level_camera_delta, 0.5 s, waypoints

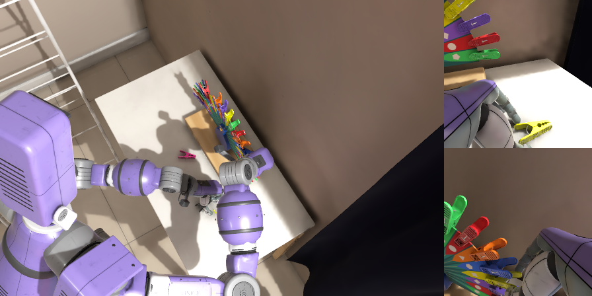R 125 1259 467, -10 98 18, 86 0 51, 13, tips 16 28 124, 15 66 126, 7 45 62, -10 44 56. L 21 1448 373, 24 87 -44, -88 0 -48, 22, tips 16 -21 124, 15 -71 125, 7 -44 74, -10 -40 66. Base. Camera 1462, 2 93 38, 100 -3 0

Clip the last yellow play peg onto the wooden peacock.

R505490470501500501515t499489500i500510500m500499510r500497509 L500494500500500500491t499494500i500507500m500500500r500500500 B500500500
